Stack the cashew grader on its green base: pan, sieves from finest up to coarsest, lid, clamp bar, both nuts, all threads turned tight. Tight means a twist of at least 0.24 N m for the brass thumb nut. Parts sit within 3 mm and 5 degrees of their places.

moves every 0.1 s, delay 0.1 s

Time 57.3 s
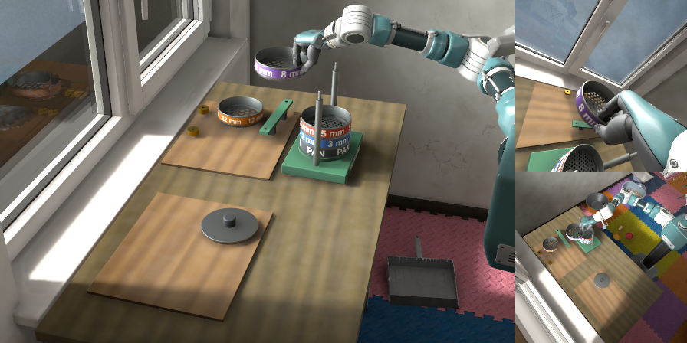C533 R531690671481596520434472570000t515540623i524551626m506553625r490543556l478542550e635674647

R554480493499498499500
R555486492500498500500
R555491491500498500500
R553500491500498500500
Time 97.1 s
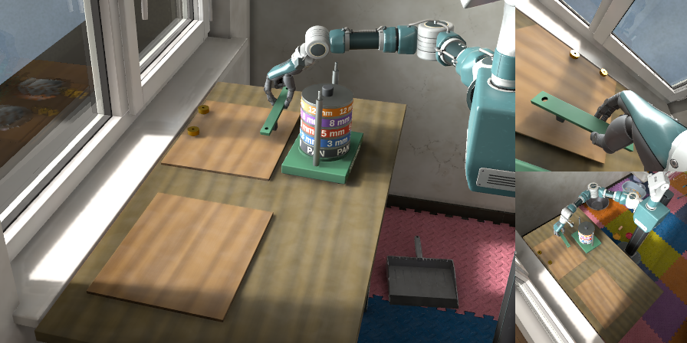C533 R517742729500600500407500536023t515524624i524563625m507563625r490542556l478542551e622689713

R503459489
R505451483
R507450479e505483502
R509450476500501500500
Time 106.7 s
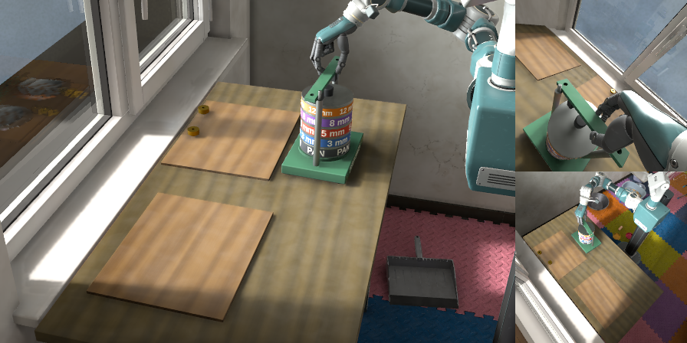C533 R549698688500599486400499497027t517525624i524570627m507563626r490543556l478542551e648678715

hold
R503501498501504500500
R503501498501511501500
R503500498501515501500
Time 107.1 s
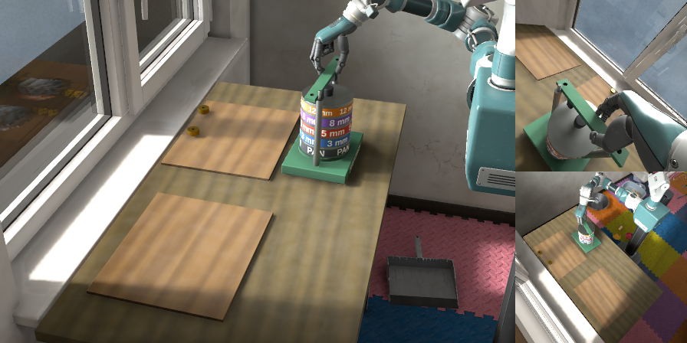C533 R549698688499599486400499499027t517525624i524570627m507563626r490543556l478542551e648678715

R503500498501517501500t491521493i497479493m499492497
R503500498501518502500
R503499498500518502500t496520494
R502498499499516502500t500521494
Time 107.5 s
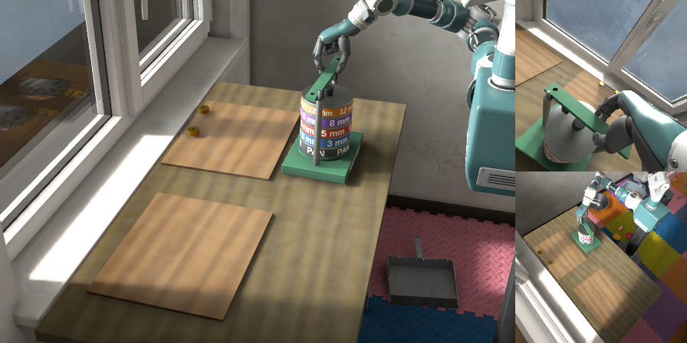C533 R549698688494599488403497524025t510525624i525567626m507564626r490543556l478542551e650678715

R501496499498514502500
R501494499496508503500t504521494i498485495m500490496
R501492499495502503500t506521494
R502492500496500502500t508521495
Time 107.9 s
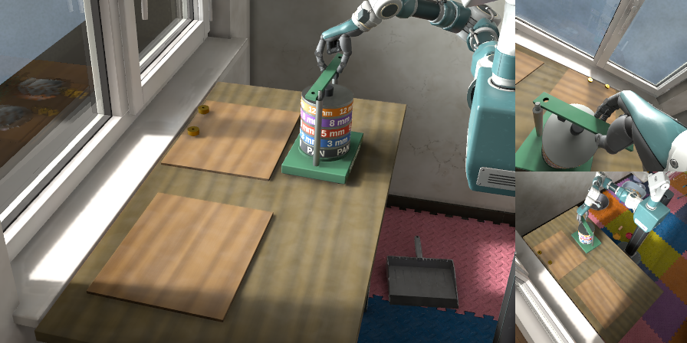C533 R549697688488598487410495543023t506525623i525564625m507564626r490543556l478542551e650678715

R501493500497500502500t509521495
R501496499i497491497m498488495
hold
Rt507521494
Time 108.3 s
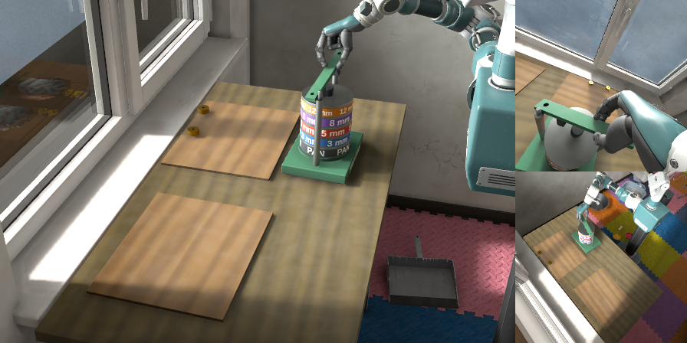C533 R550694688485597482410495544021t510526624i525560624m508564627r490543556l478542551e652678714

hold
Rt504521494i500496499m499483493
hold
R501502499499500501500
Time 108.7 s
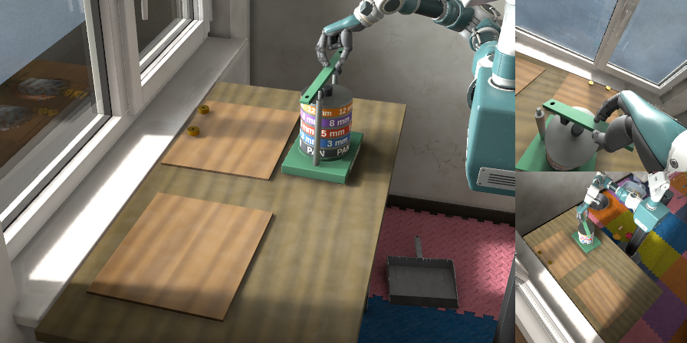C533 R550694688485597482410495543016t514528624i523554623m507566627r490543556l478542551e652678714

R504503500498501504500i499498500m499481492
R507505501497501507500
R509507502496502509500
R509510502496501509500
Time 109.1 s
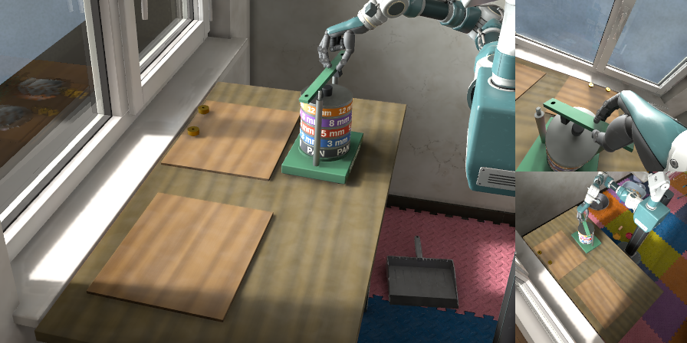C533 R551695688479595479411490544016t514528624i523553623m507566628r490543556l478542551e657678713

R508511502498499509500i499500500m498481491
R506510502500498507500
R504509502501498506500e517503494
R503507502501498504500t502521493i500494498m499483493
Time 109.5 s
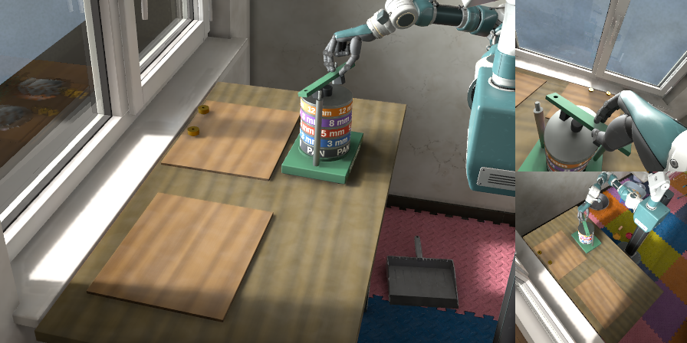C533 R553699690468592476412481544013t516531624i522553623m506565627r490543556l478542551e669677710

R502505501502498503500
R502504500t501518494i500496499m500481492
hold
Rt499511497m500492497
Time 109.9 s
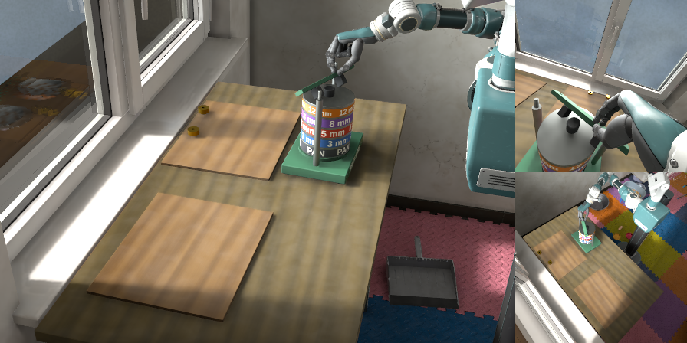C533 R554700691464591477412476542001t518538622i523552623m506555624r490543556l478542551e672678709

Rt499511496
hold
Rt499490500i500499500m500500499l501500500
hold
